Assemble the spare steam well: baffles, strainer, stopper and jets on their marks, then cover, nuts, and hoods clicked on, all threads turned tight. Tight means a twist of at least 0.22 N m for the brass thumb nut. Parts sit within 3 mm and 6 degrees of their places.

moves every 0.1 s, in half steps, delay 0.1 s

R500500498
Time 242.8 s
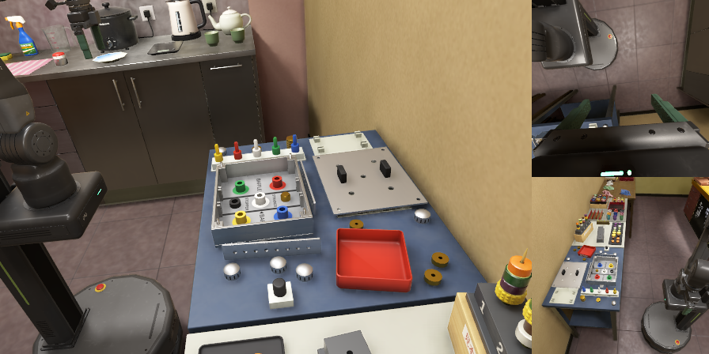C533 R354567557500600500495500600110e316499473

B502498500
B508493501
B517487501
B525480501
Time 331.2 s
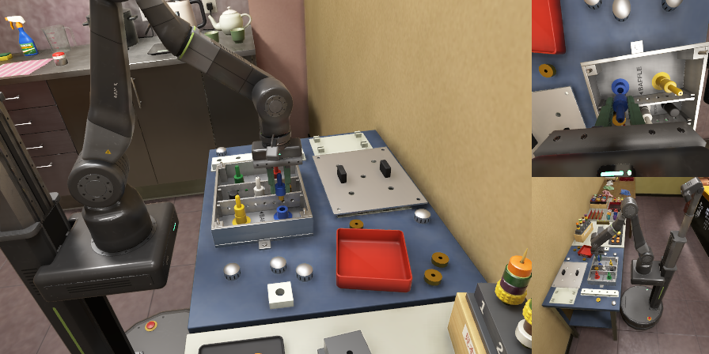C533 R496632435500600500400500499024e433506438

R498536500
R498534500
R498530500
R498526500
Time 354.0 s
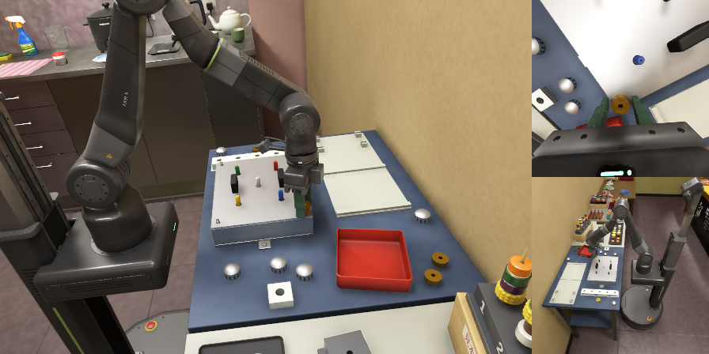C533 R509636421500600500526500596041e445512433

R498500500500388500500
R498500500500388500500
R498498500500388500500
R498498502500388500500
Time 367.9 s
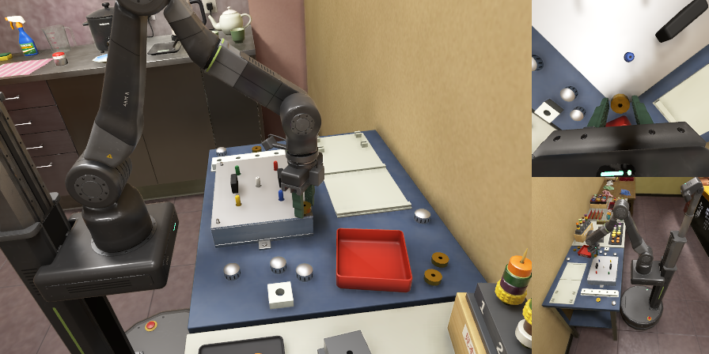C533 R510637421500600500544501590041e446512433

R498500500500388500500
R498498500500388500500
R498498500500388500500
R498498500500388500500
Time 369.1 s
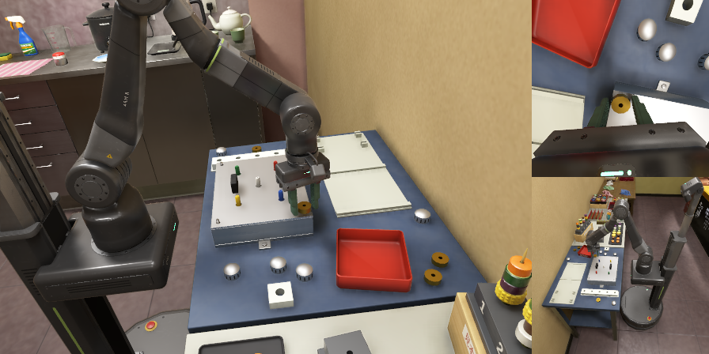C533 R510637421500600500411500454041e446512433

R496498499502388500500
R496498499500396498460
R498498502500432498500
R498498502500470500500
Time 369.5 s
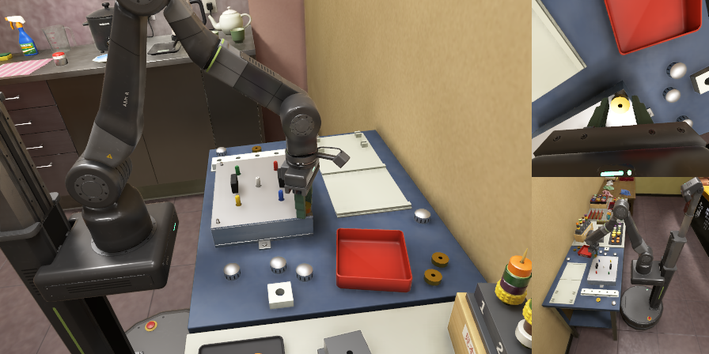C533 R510637421500600500472500404041e446512433

R498500500
R498500500500498500500
hold
hold
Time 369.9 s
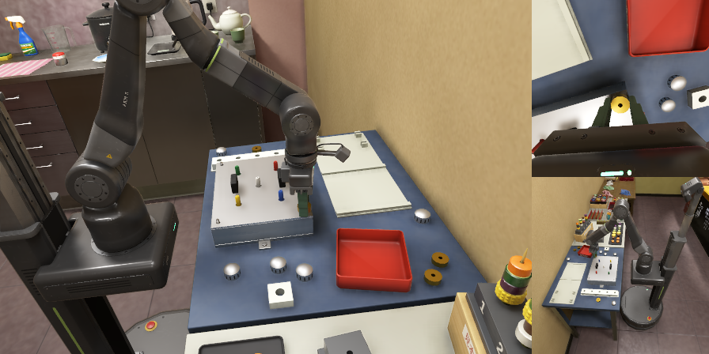C533 R509637421500600500486500401031e446512433

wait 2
R498500500500546500500
R498500500500594500500
R498500500500612500500
R498500500500612500500
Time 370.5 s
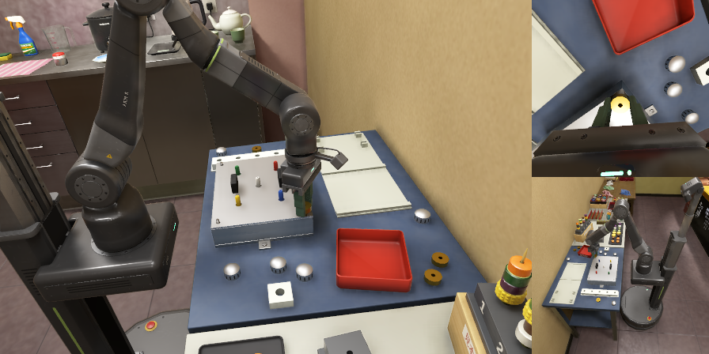C533 R509637421500600500445500416031e445512433

R498500500500612500500
R498500500500612500500
R498500500500612500500
R498500500500612500500
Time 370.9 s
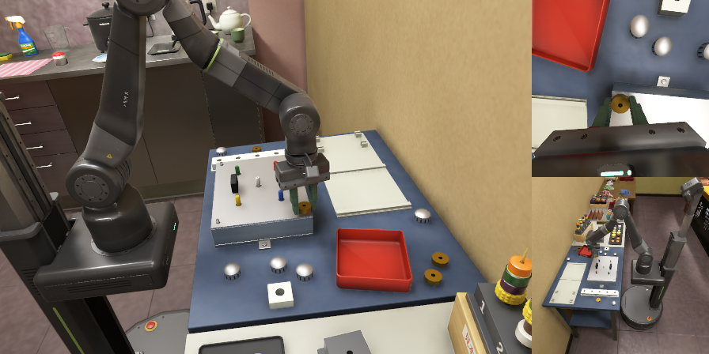C533 R510637421500600500401500484031e445512433

R498500500500612500500
R498500500500612500500
R498498500500612500500
R498498500500614500500
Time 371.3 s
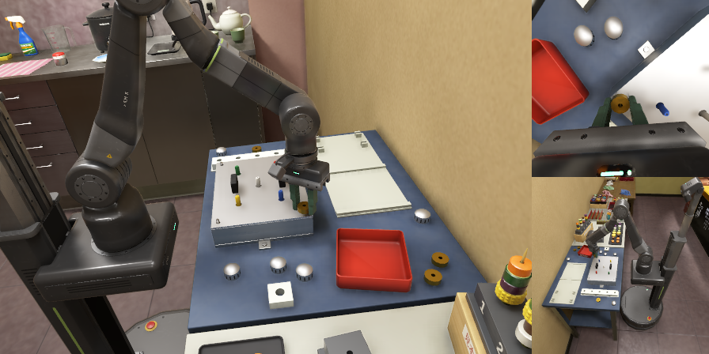C533 R510637421500600500422500563031e445512433

R498498500500614500500
R498498500500612500500
R498498500500612500500
R498498500500612500500
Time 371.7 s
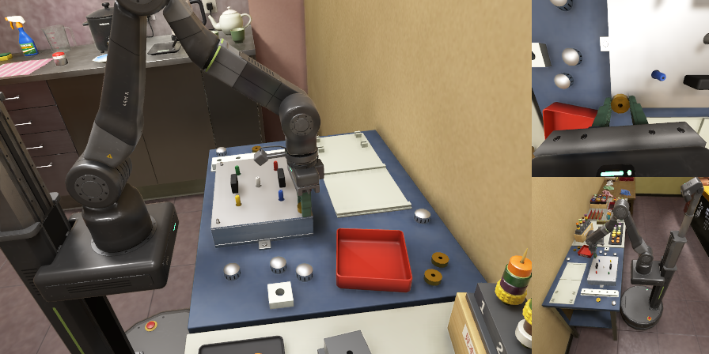C533 R510637421500600500494500600031e445512433

R498498500500612500500
R498498500500612500500
R498498500500612500500
R498498500500612500500
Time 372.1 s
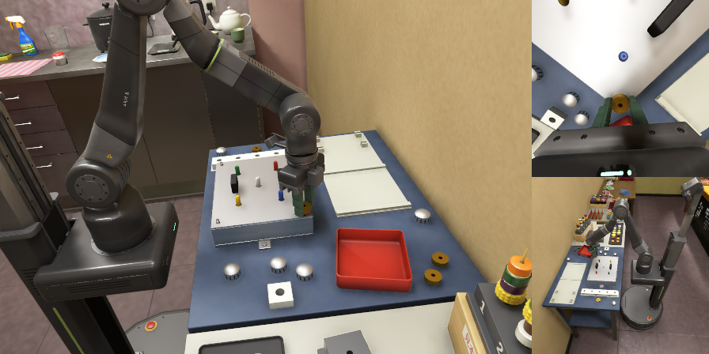C533 R510637421500600500562500578031e446512433

R498498500500614500500
R498498500500614500500
R498498500500612500500
R498498500500612500500
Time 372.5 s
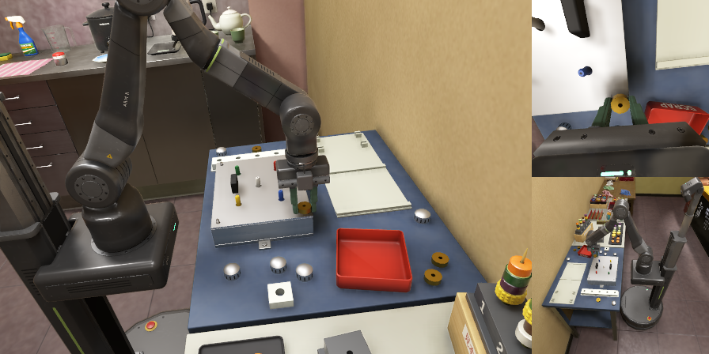C533 R509637421500600500600500495031e446512433

R498498500500612500500
R498498500500612500500
R498498500500612500500
R498498500500606500510
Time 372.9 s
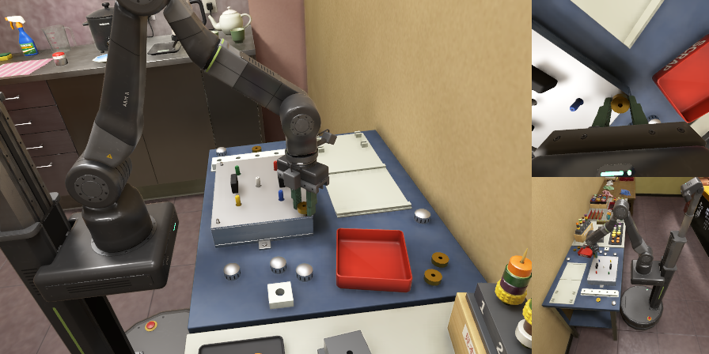C533 R509637421500600500564500423031e446512433

R498498500500568500500
R498498500500528500500
hold
hold
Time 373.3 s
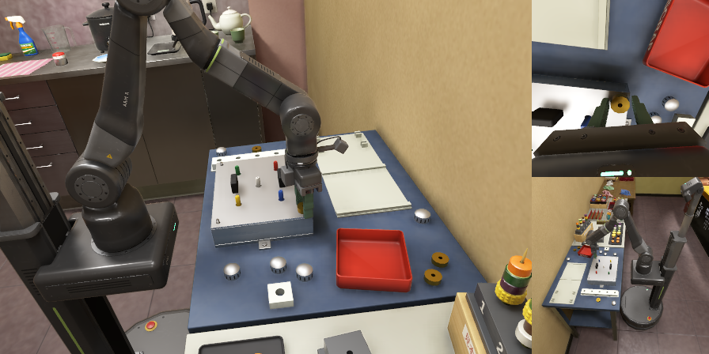C533 R510637421500600500527500404041e446512433

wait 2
R498498502500454500500
R498498502500406500500
R498498500500388500500
R498500500500388500500
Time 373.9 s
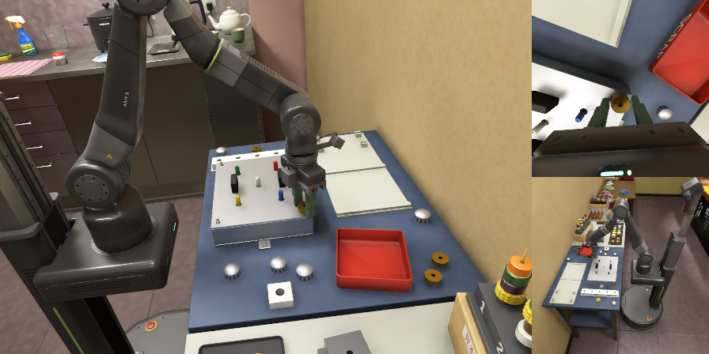C533 R510637421500600500557500418041e446512433

R498500500500388500500
R498498500500388500500
R498498500500388500500
R498498500502388500500
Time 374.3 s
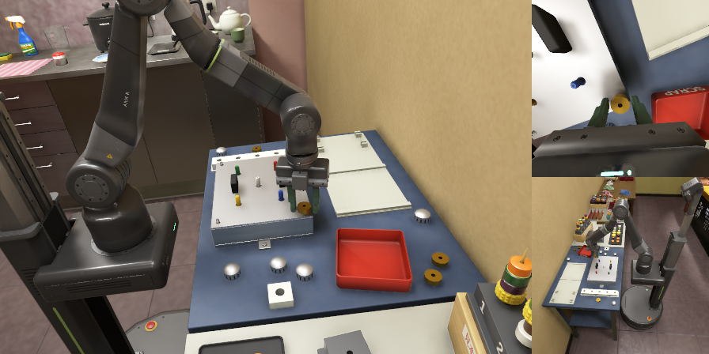C533 R510637421500600500599500487041e446512433

R498500500502388500500
R498498500500388500500
R498498500500388500500
R498498502500388500500
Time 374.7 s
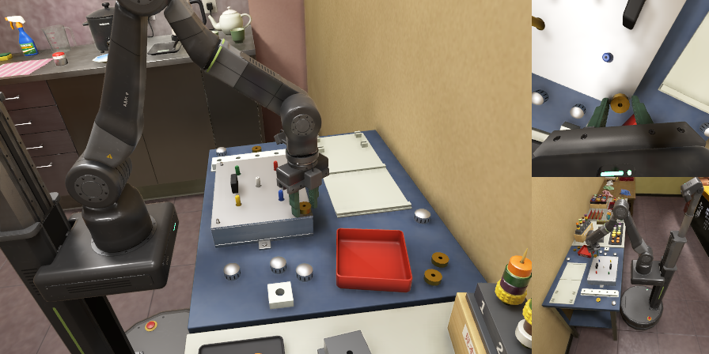C533 R510637421500600500576500565041e446512433

R498500500500388500500
R498500500500388498500
R498498500500388500500
R496498499500388500500
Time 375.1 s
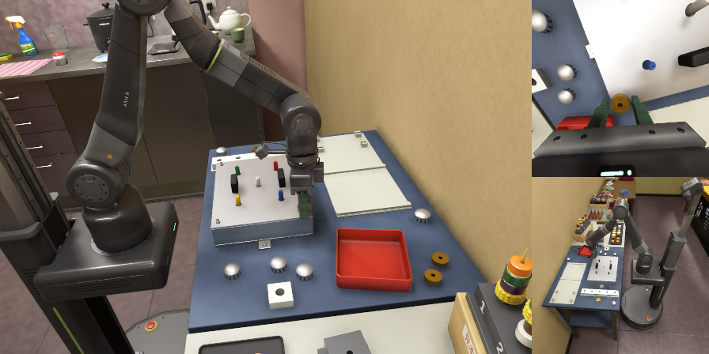C533 R510637421500600500513500599041e446512433

R498498500500388500500
R498498500500388500500
R498498502500388500500
R498500502500388500500
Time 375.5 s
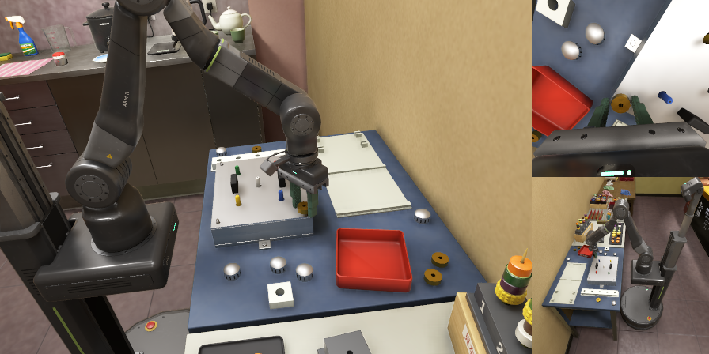C533 R510637421500600500428500569041e446512433

R498500500500388500500
R498500500500388500500
R498498500500388498500
R498498500500388498500
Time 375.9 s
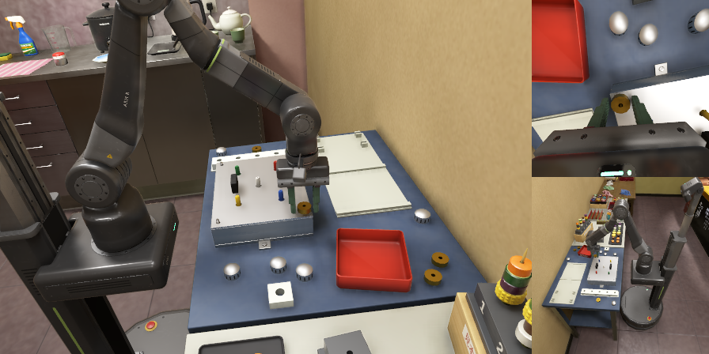C533 R510637421500600500400500493041e446512433

R498498500500388500500
R498498500500388500500
R498498500500388500500
R498498500500396500460
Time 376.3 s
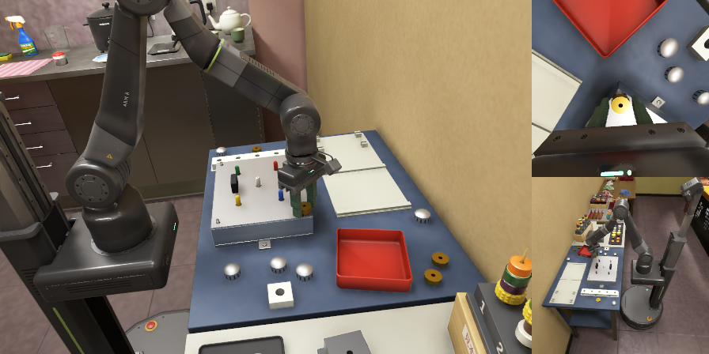C533 R510637421500600500438500422041e446512433

R498500500500432500500
R498500502500470500500
hold
R498498500
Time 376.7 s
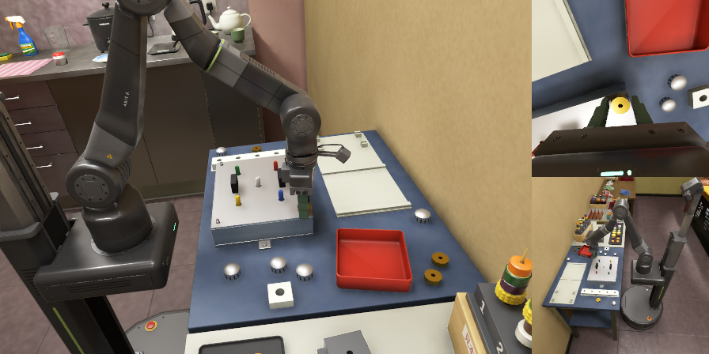C533 R510637421500600500486500401037e446512433

hold
hold
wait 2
R498498500500544500500
R498498500500586500500
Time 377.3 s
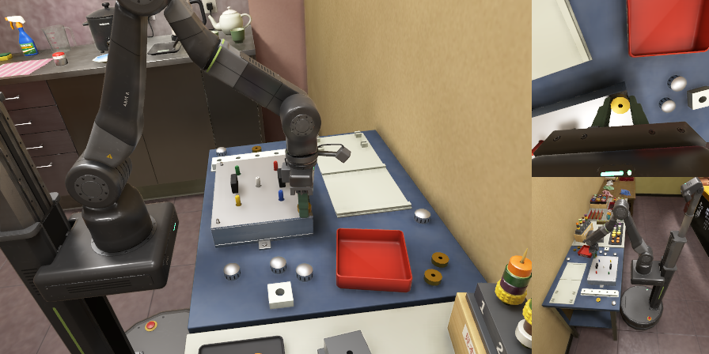C533 R510637421500600500482500402032e446512433

R498498502500602500500
R498498502500604500500
R498498502500604500500
R498498502500604500500
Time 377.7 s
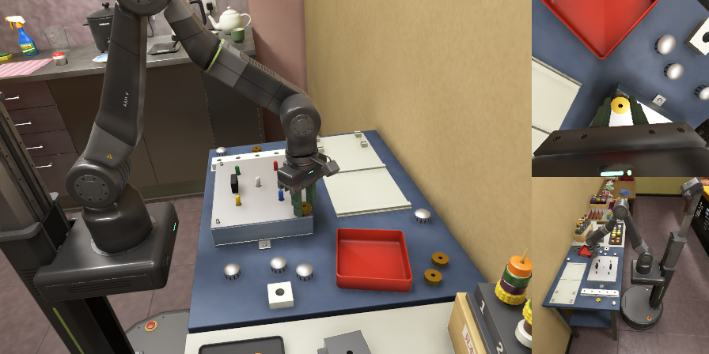C533 R510637421500600500420500441032e446512433

R498498502500606500500
R498498502500606500500
R498498502500604500500
R498498502500604500500
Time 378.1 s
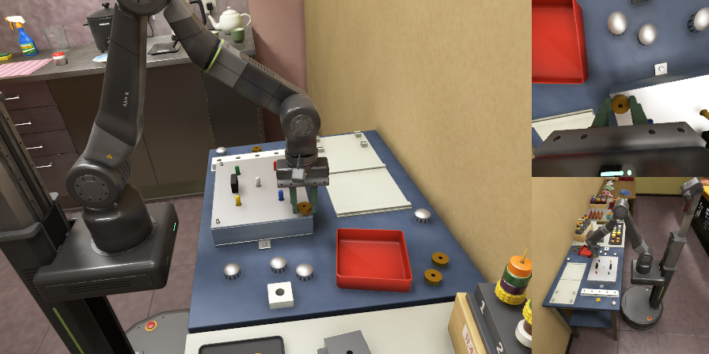C533 R509637421500600500401500514032e446512433

R500498502500604500500
R500498502500604500500
R500498502500604500500
R500498500500604500500
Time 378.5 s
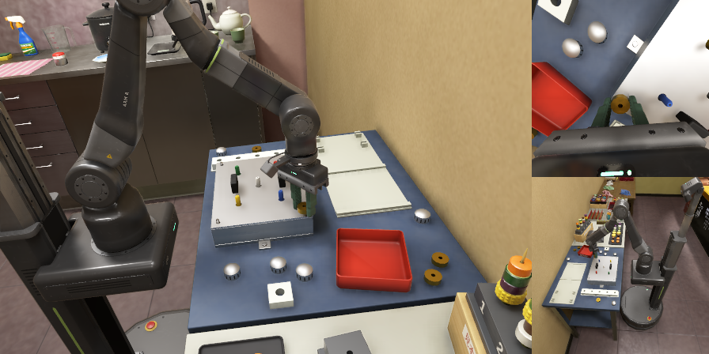C533 R509637421500600500432500573032e446512433

R500498500500604500500
R500496500500606500500
R500496500500606500500
R500496500500604500500
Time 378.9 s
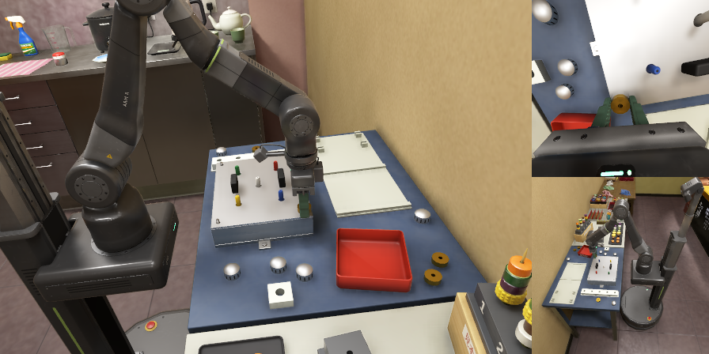C533 R509637421500600500513500599032e446512433

R500496500500604500500
R500496500500604500500
R498496500500606500500
R498498502500600500500
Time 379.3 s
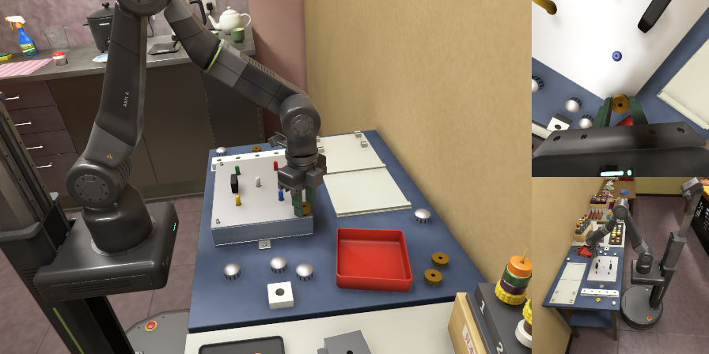C533 R510637421500600500578500563030e446512433

R498498502500566500500
R498498502500528500500
hold
hold
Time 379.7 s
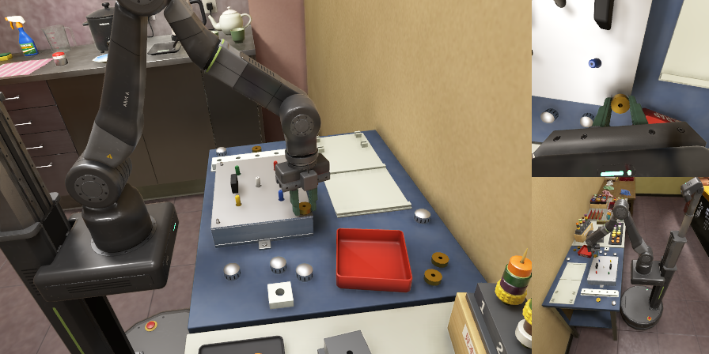C533 R510637421500600500595500532030e446512433

R498498500500508500511
hold
hold
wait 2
R498498500
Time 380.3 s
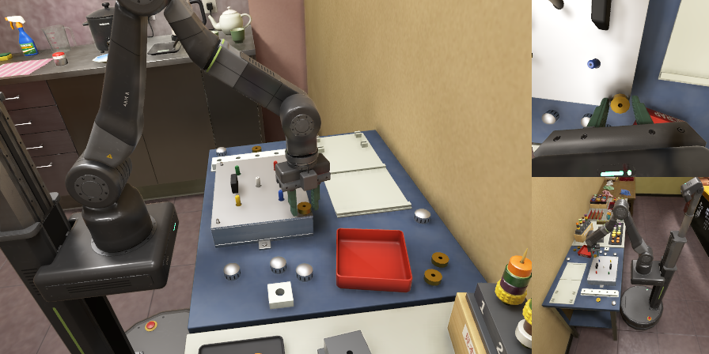C533 R510637421500600500595500530041e446512433

R498498500500494500500
R498498500500454500500
R498498502500412500500
R498498502500392500500
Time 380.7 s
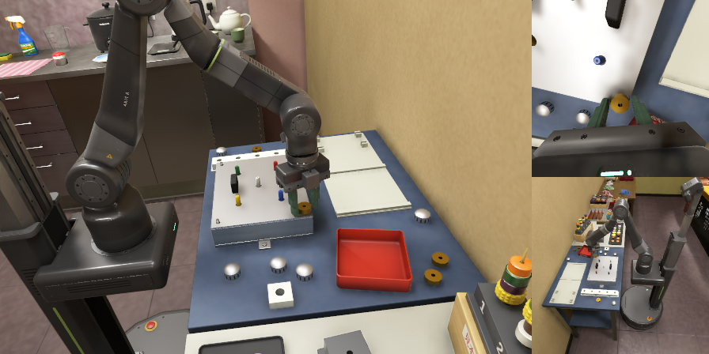C533 R510637421500600500591500542041e446512433

R498496500500396500500
R501480496500434500500
R507462491500472500508
R532456474500486500500
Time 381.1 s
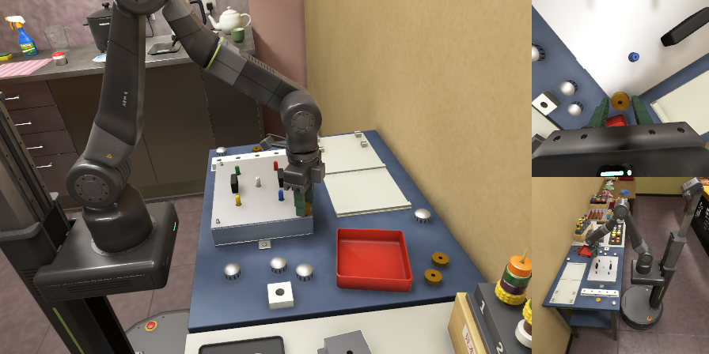C533 R510634420500600500543500591041e445512433

R561460456500484500500
R579476445500480500500
R586490437500478500500
R588498436500476500500
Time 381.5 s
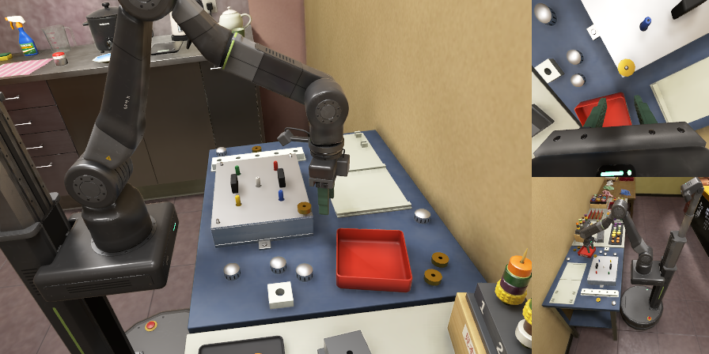C533 R521627412500600500532500595049e449514430

R590500436500476500500
R590500436500476498500
R588498436498476498500
R588498436498476498500
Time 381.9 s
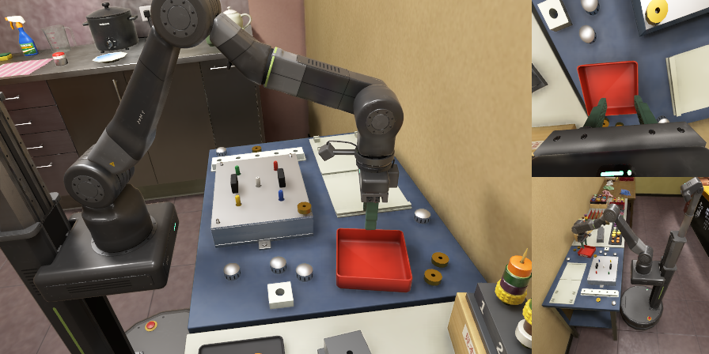C533 R544627397500600500512500599049e464525423

R588500438500476498500
R586510437500476500500
R581524443498476500500
R559554458498484498500
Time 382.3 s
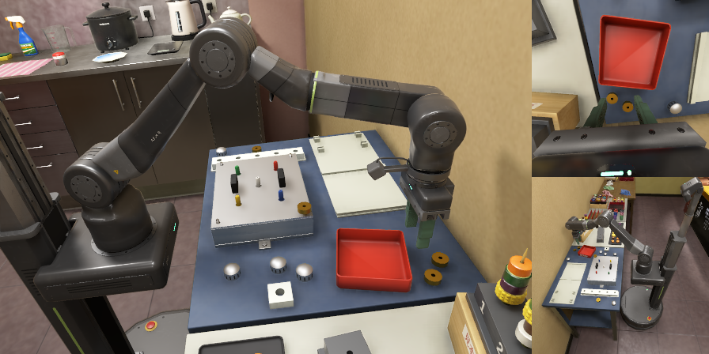C533 R563629383499600500494500600049e478541415

R534578476500492498500
R513572492500496498500
R502552500
R498524502
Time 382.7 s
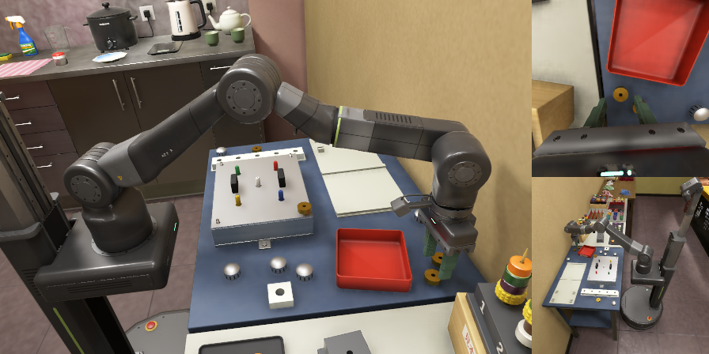C533 R570644378499600500487500599049e487557411

R496510501
hold
R498498502
hold
hold
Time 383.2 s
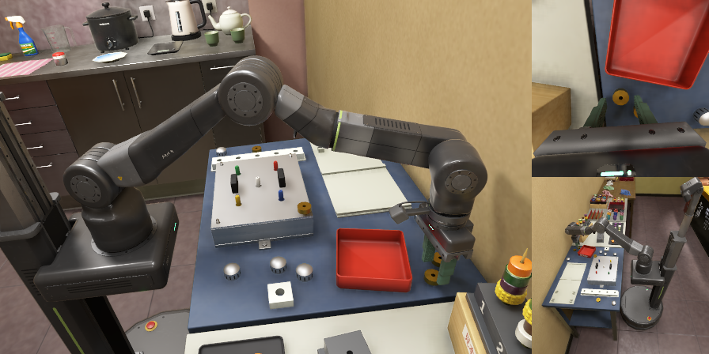C533 R570646378500600500487500599049e488558411

R498512502
R498526502
R498530502
R500524502500500500460
R498514502500500500460
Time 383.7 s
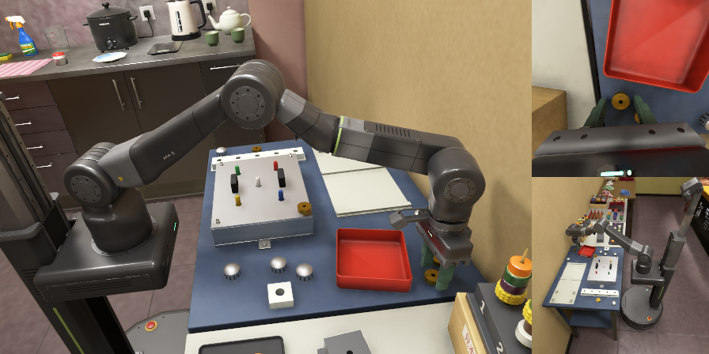C533 R570651378500600500488500599049e489560411

R498506502500500500460
hold
hold
R498498500500500498468
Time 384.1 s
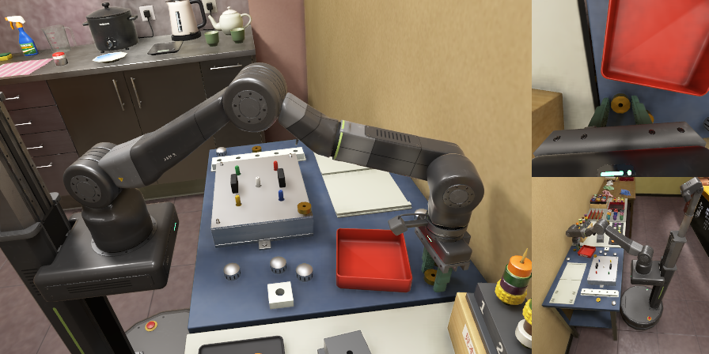C533 R570653378500600500487500599032e489561411

hold
hold
hold
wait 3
R498478502
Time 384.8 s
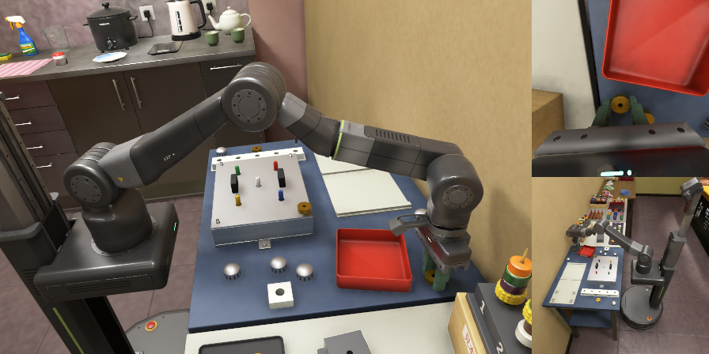C533 R570653378500600500487500599032e489561411

R498454502
R491424505498498500500
R481406507498494500500
R455414518500484500500
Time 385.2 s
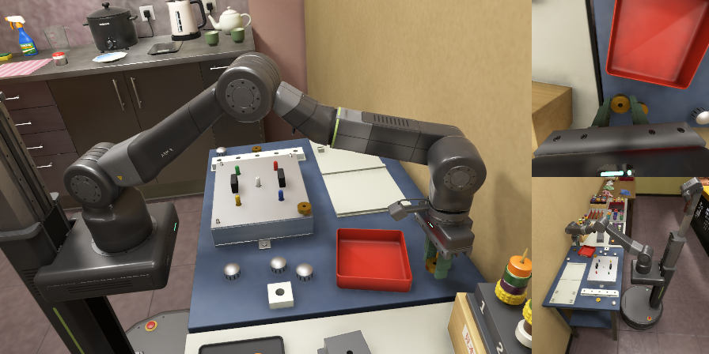C533 R569642378501600500486500599032e487556411

R430438526500474502500
R410466534500468502500
R400486536500464500500
R396498538500462500500
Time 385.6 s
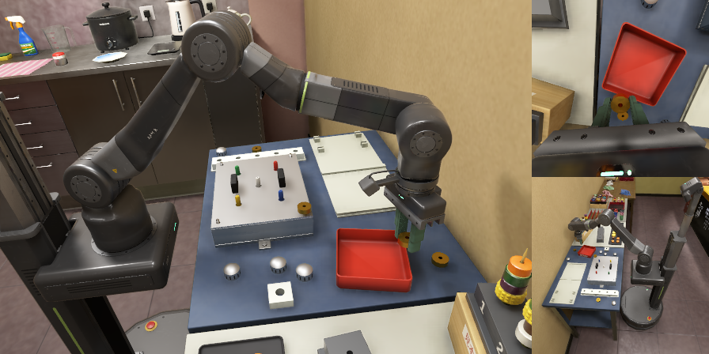C533 R553631384500600500467500594032e475538415

R396498538500462502500
R396498538500464502500
R396498536500464500500
R396498536500462500500
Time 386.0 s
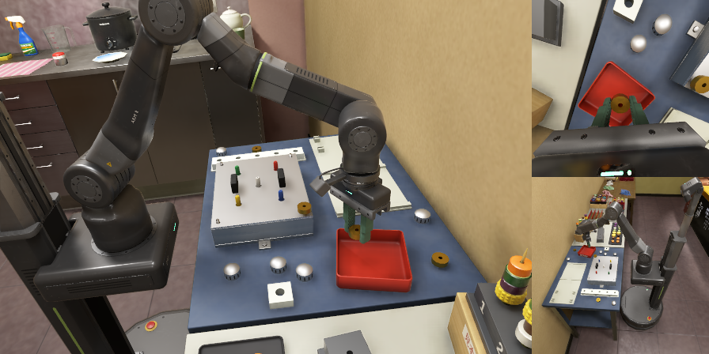C533 R534631391500600499445501583032e460523419

R398498538502462502500
R398496538502464502500
R398498536500464500500
R396498536500462500500
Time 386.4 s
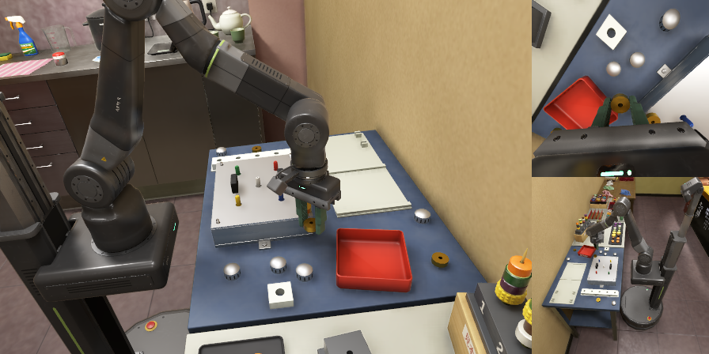C533 R512631398500600500424500565032e445512423

R398498538500462500500
R398498538500464502500
R396498536500464502500
R396498536500462500500
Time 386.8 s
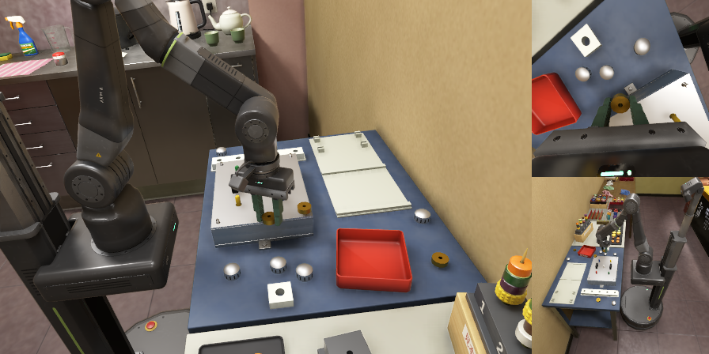C533 R487631407500600500407500538032e430505427

R398498536500462500500
R404498533500466500500
R417498529502470502500
R438500522502478502500
